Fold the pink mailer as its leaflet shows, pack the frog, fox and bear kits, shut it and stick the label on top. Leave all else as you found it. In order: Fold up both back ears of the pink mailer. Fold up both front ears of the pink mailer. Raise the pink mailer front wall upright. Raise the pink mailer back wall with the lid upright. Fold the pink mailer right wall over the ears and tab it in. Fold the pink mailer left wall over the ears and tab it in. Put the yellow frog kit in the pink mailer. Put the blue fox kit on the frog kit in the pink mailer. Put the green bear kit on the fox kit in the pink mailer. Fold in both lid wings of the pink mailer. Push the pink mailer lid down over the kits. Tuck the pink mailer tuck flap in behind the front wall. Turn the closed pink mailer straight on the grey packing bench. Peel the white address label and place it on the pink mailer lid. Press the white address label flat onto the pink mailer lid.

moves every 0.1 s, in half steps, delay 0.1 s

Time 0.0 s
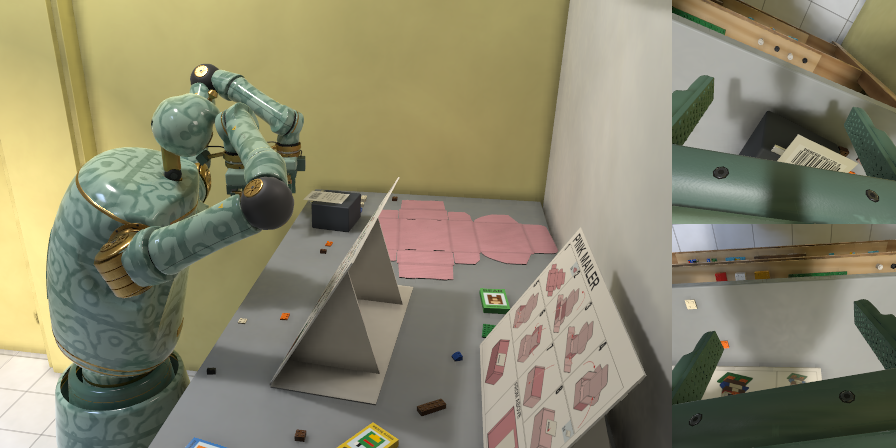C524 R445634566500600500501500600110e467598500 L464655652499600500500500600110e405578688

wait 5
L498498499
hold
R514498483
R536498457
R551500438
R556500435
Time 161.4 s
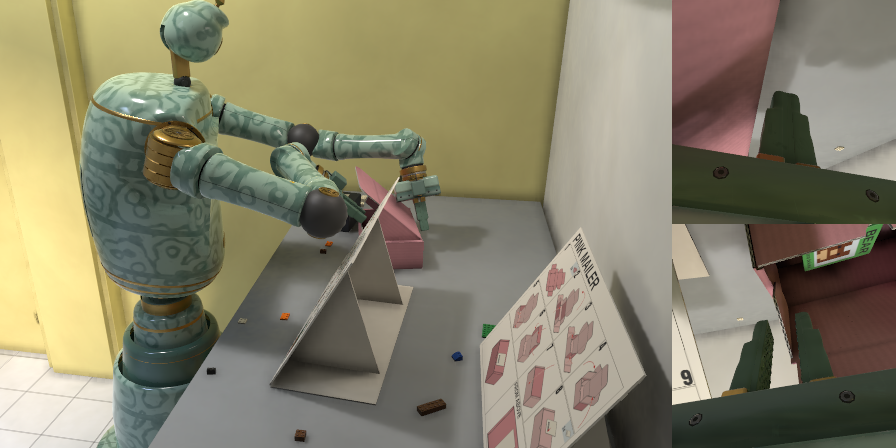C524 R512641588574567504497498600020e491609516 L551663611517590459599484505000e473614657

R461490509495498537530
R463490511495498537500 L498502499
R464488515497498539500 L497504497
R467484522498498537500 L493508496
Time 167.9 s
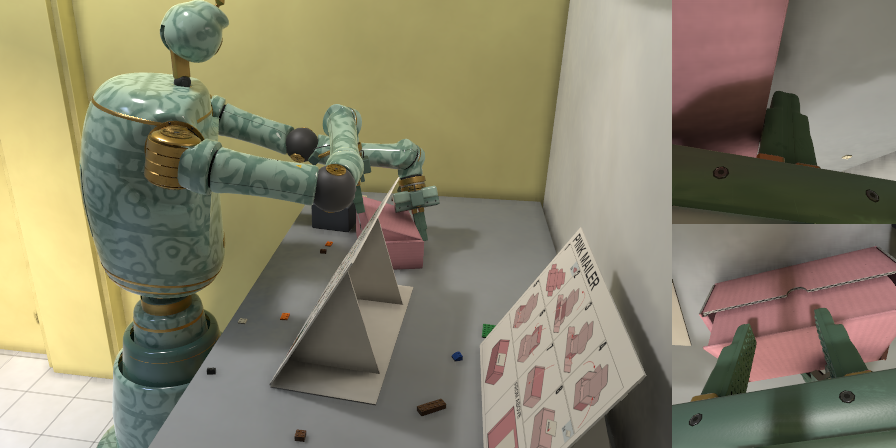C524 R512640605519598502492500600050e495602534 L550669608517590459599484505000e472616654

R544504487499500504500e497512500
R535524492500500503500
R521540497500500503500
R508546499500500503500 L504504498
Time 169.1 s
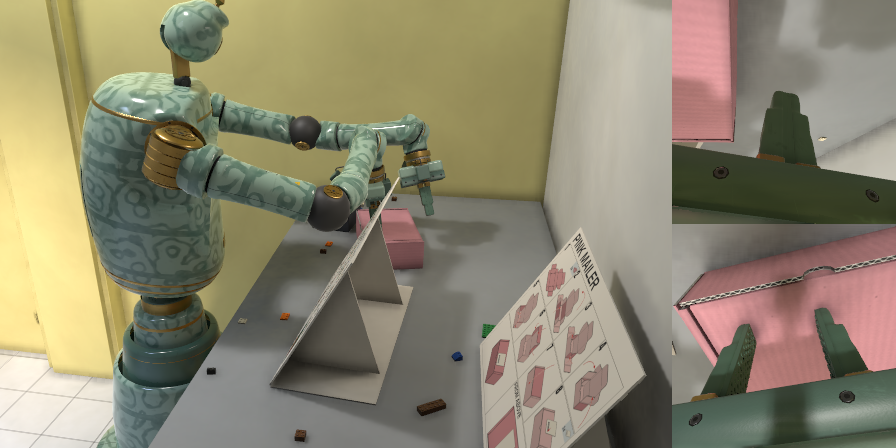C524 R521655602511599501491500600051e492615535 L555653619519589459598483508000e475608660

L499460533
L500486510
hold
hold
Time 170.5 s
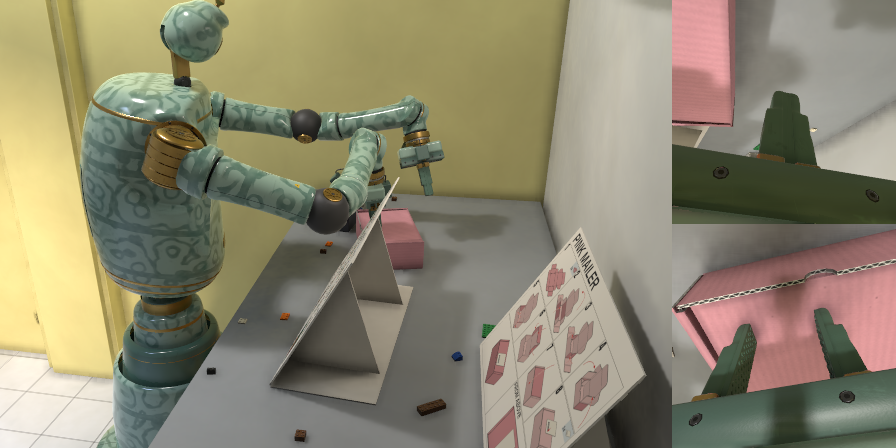C524 R521656602511599501491500600050e492616534 L555644627519589459598483508000e475605665

L452524564502498488500e453570598
L449524562502498488500
L452524559503498490500
L454526558502500491500
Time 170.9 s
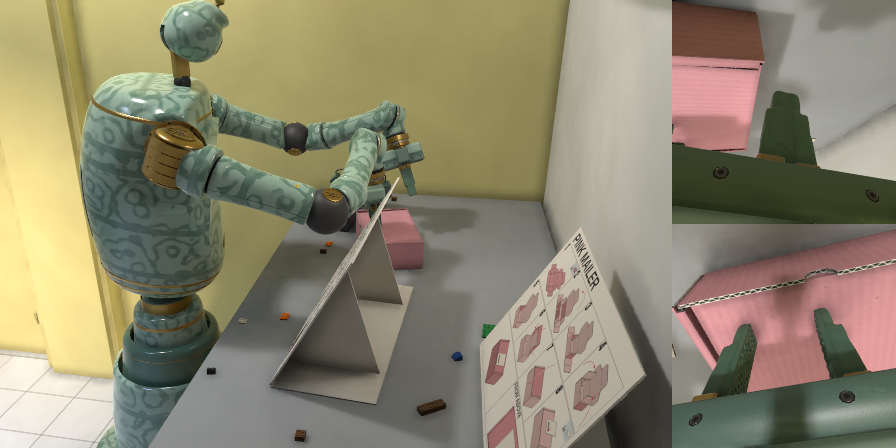C524 R521656602511599501491500600049e492616534 L545650640528588461596474510000e466619683

L460536542501500493500
L466548519501500496500
L476556498
L481552485
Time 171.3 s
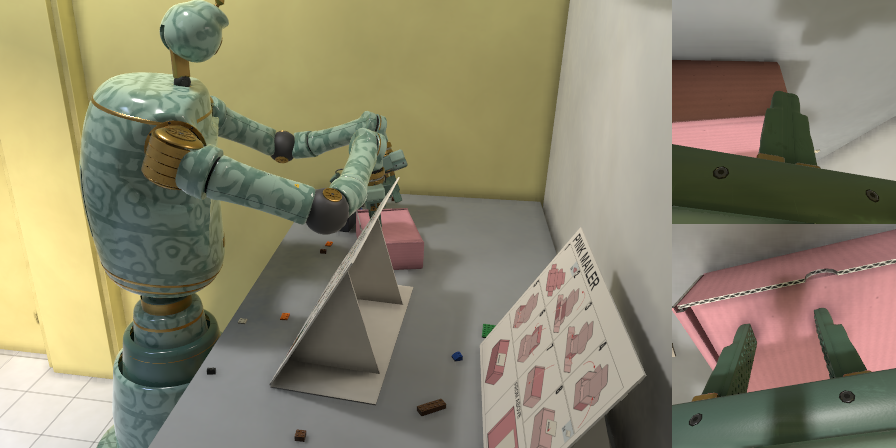C524 R521656602511599501491500600049e492616534 L537658647532587462595469510000e456628694

L491536477
L499516476
R496508505502508501500 L509502486500502500500
R494508511502516501500 L515500497500504500500
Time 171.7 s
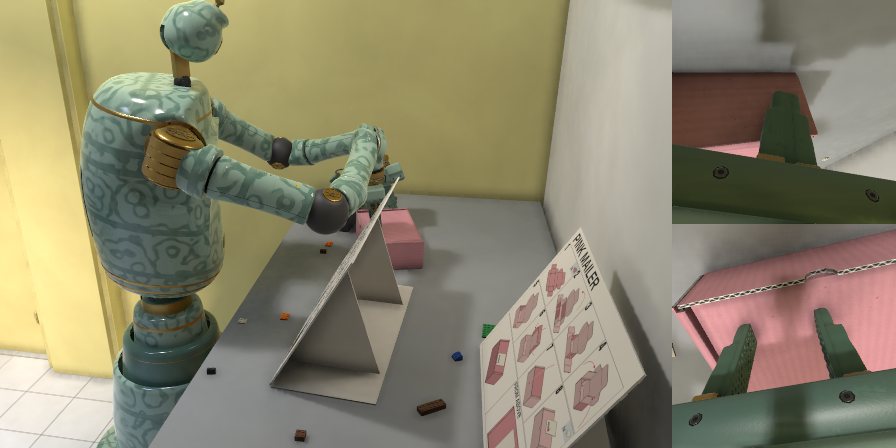C524 R521656602511599501491500600050e492616534 L536665642532587462595469509000e453633692

R490508515502522501500 L522500502500506500500
R489508520502524501500 L524498502500508500500
R488508521502526501500 L526498500500508500500
R489508522502528501500 L527498499500508500500
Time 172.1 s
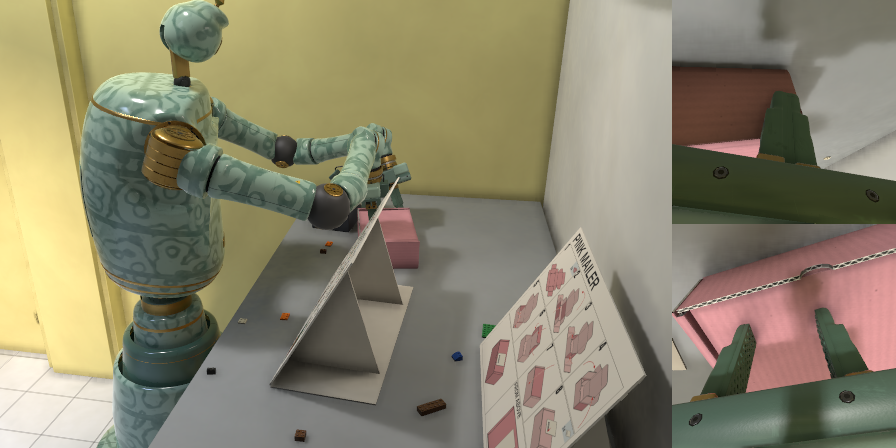C524 R520656605511599499507500600051e492614537 L540665643530587461595470504000e457631689

R490508525500530500500 L529500496498508499500
R491508526502532501500 L528498494500508497500
R491508526502532501500 L528500492500508500500
R491508526502532501500 L526498490500510500500
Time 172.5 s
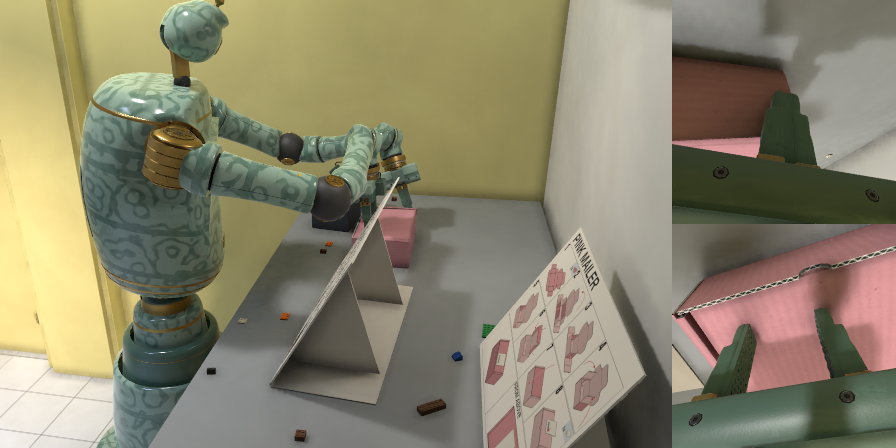C524 R519656609510599497529500596050e493612542 L546665642527587459595469498000e461627684

R491508526500530500500 L525500489498508499500
R492508525500530500500e496502527 L523498488498508499500
R494508523502528501500 L521498487500508500500
R495508522502524501500 L519498487501508498500
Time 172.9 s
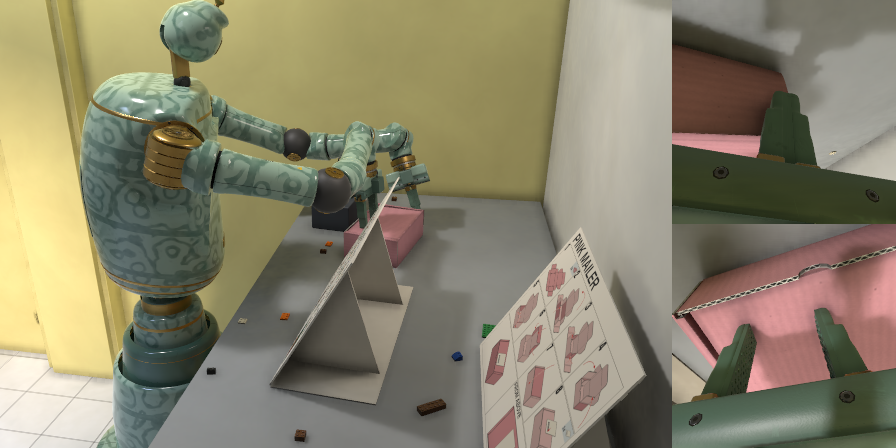C524 R517656614509599495550500587050e493609547 L551665640524587457595470492000e466622678

R496508520500522500500 L516500487500506497500
R495508519500518500500 L513498490498504499500
R495508512500510500500 L512490502
R498508506 L511484515
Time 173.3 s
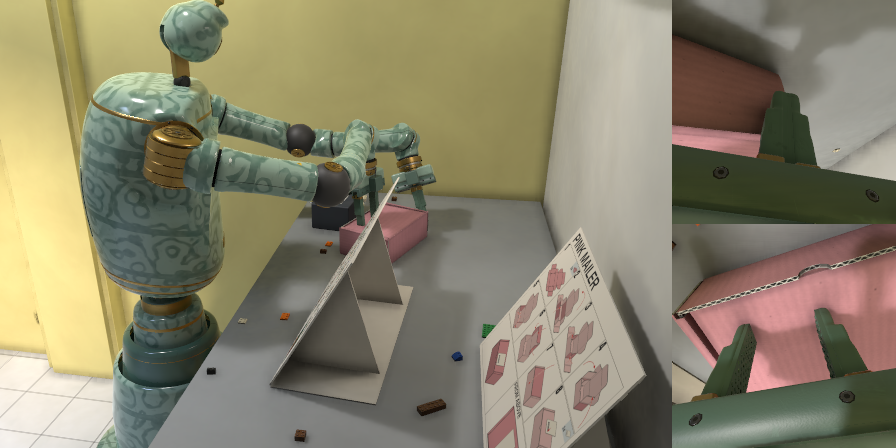C524 R517656618509599493562500578050e492608552 L554664638523587456594469488000e470618673

L506488515500500500500
hold
hold
hold
hold
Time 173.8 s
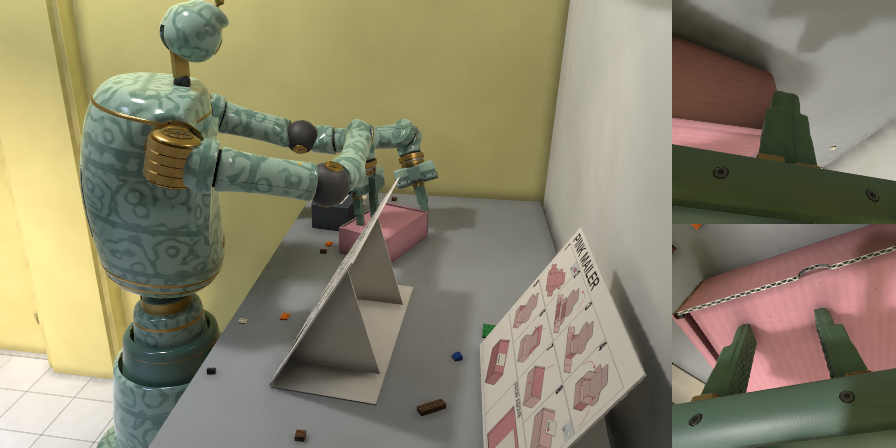C524 R517656618508599493562500578050e492608553 L555662640523587456594469488000e471615672

hold
L502502501
L503502503
L502500501
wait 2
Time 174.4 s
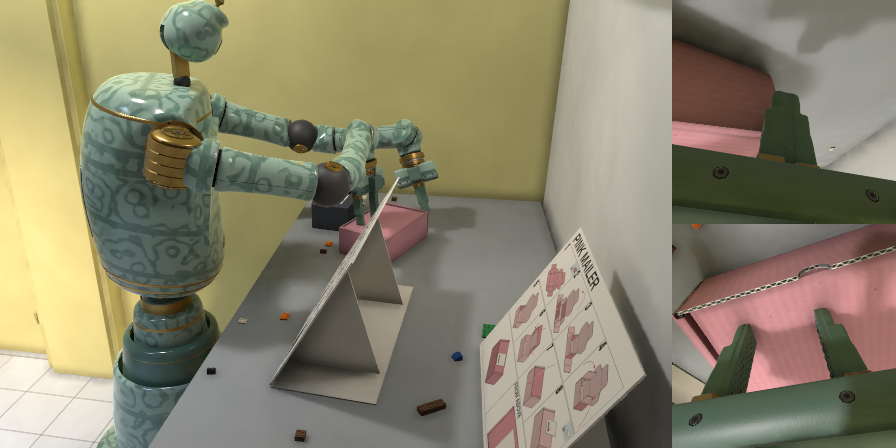C524 R517656618508599493562500578050e492608553 L556662640523587456594469488000e471614672

R499506502
R499496502e501474496 L502486501e499488492
R499476502501500498500e500436497 L500468503e497468482
R497456500e496416499 L497450500500500497500e495450475
R496446499e490414502 L496444499e496434471
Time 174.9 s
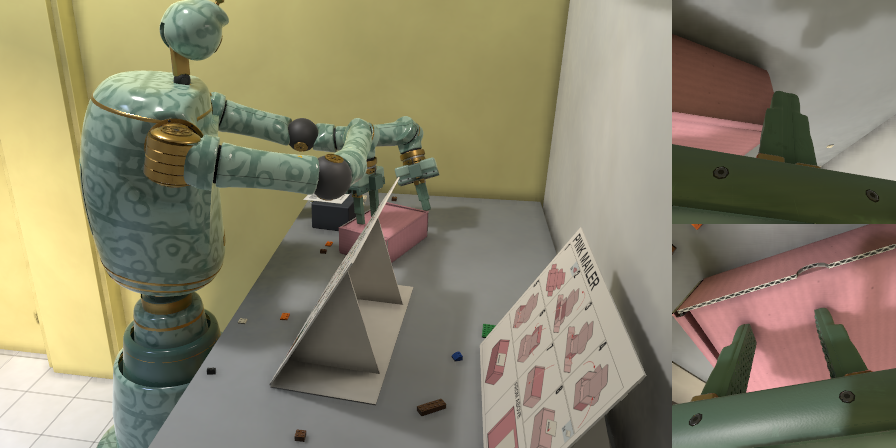C524 R517654618509599493562500578050e493601552 L556659641523587456594469488000e471612670

R497448500e489422504 L500448500e501416464
R500456500e488434505 L500456500e500424466
R500470500e488450505 L496462499e496438476
R500484500500500503500e489464507 L496476499e498430483
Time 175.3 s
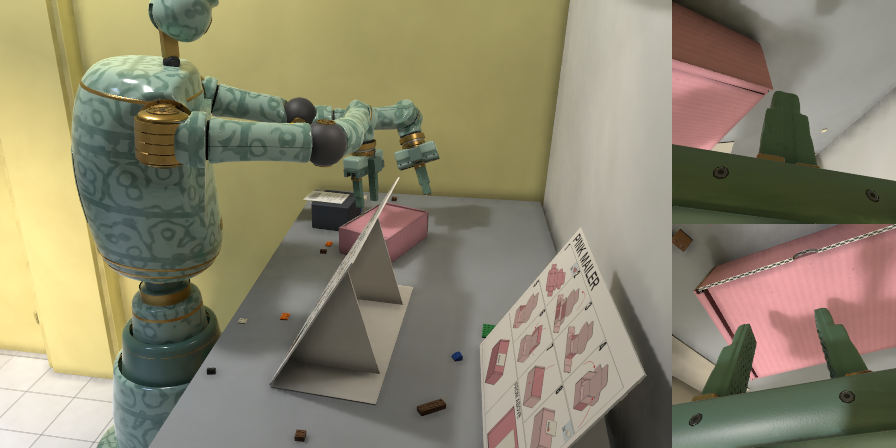C524 R517643618509599494562499578050e490584553 L556648640523586455594468488000e471596663

Le500456490
R500502500500500500500 Le498488499
Le499502502
R500496500 L502496501501500498500e500500500
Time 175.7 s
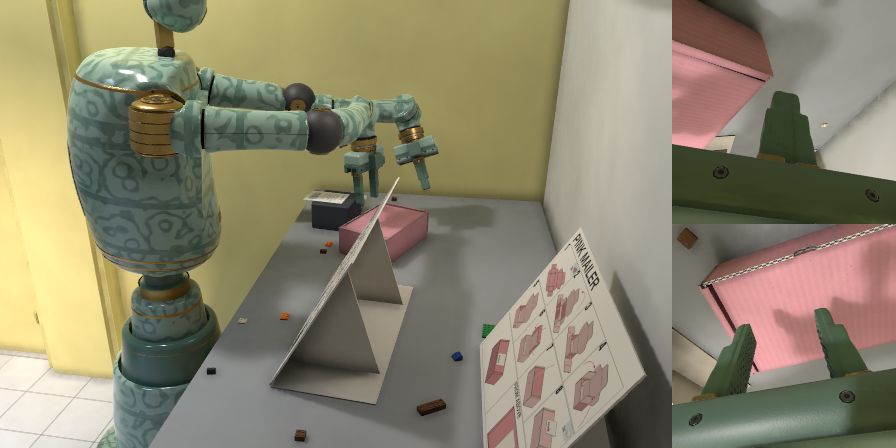C524 R517642618508599494563500578050e489580554 L555645640523587456594468487000e471587661

L498496499e498500499
hold
R497500500500500500484
R488500508509498495500
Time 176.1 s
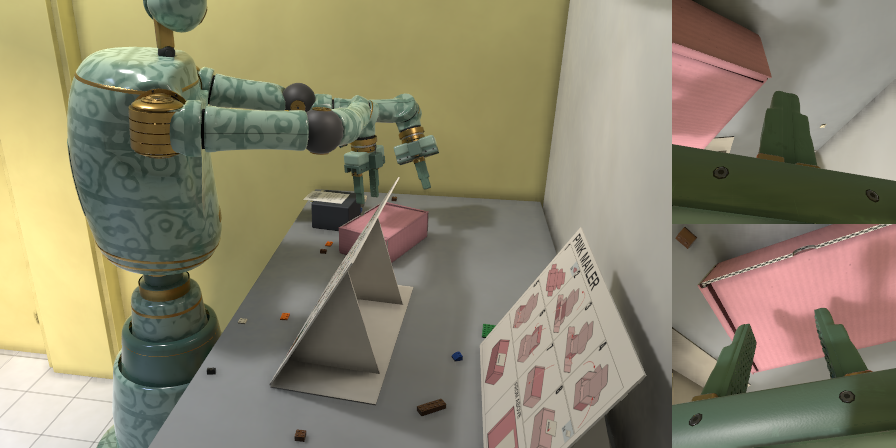C524 R517641618508599494563499578050e489580554 L555645640524587456594468487000e470587661

R475498518522494489500
R465494523530490486500
R461494528533490485500
R461494528531492487500
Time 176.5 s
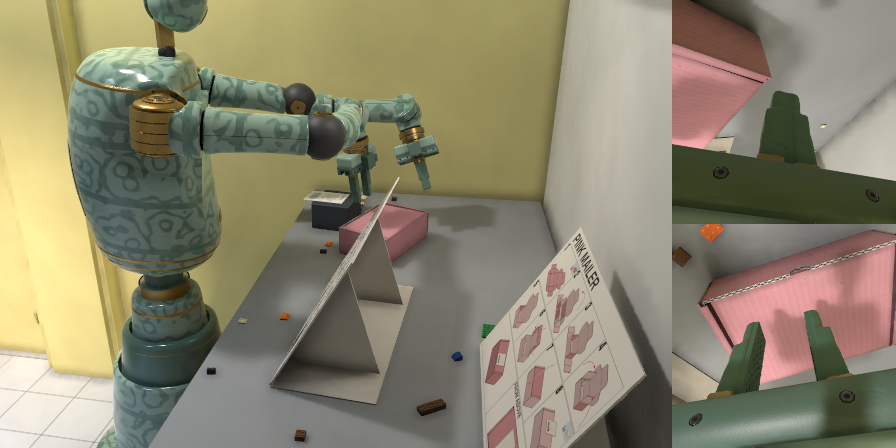C524 R512641622515599507559485579034e490582547 L555645640524587456594468487000e470587661

R463496526531492487500
R463494526533492485500
R461492525533490485500
R460492527533490485500
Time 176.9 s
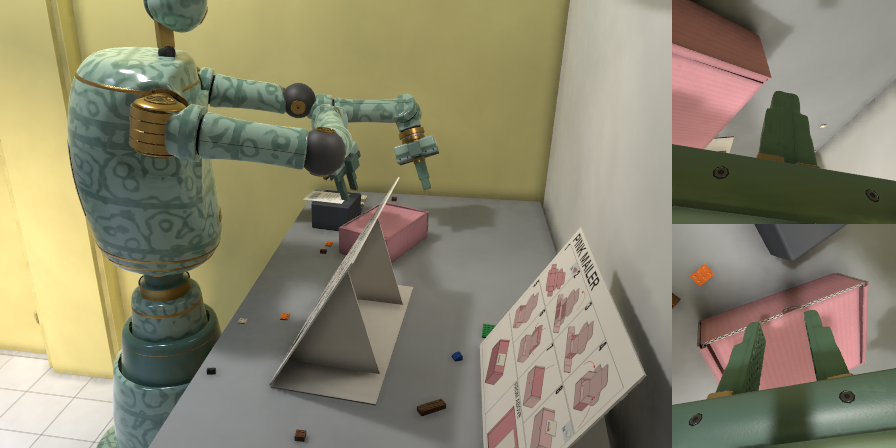C524 R505640627524592531551461577034e490587538 L555645640524587456594468487000e470587661

R460492527531492487500
R461492525531492487500
R461490525533490485500
R461490525533492485500
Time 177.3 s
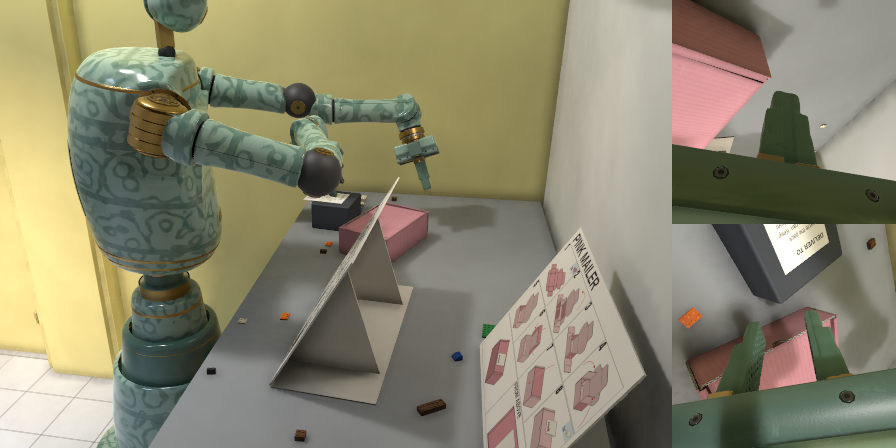C524 R496639633530579553541439568034e487596532 L555645640524587456594468487000e470587661

R461490525533492485500e466576482
R461490525531492484500e454588483
R461490522531492484500e447588485
R461488522531492484500e442582486
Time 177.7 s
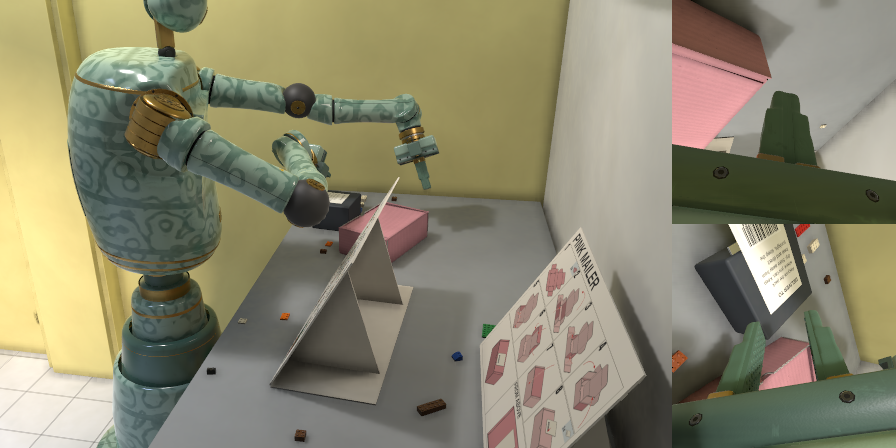C524 R488637639534561572529421554034e481611528 L555645640524587456594468487000e471587661

R461488522533492485500e438578488 Le500502500
R461488522533492485500e438566490
R459490521531492484500 Le499506502
R458488522531492484500
